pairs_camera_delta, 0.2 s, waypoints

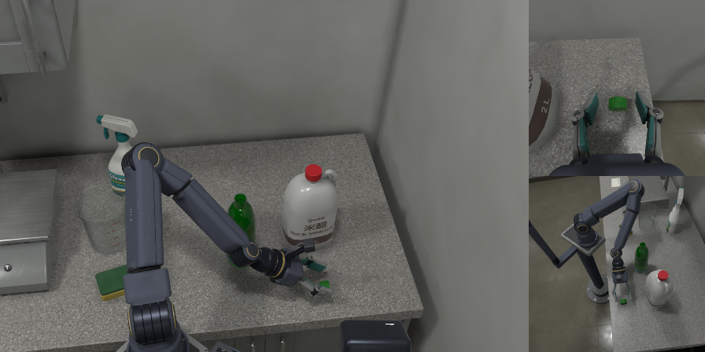R 138 245 1587, 79 33 52, 14 72 -68, 60. Camera 1372, 2 -69 -73

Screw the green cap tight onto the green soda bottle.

position x=+0 y=+2 z=+1 rotation rx=-0.1 ry=+0.3 rz=-0.2
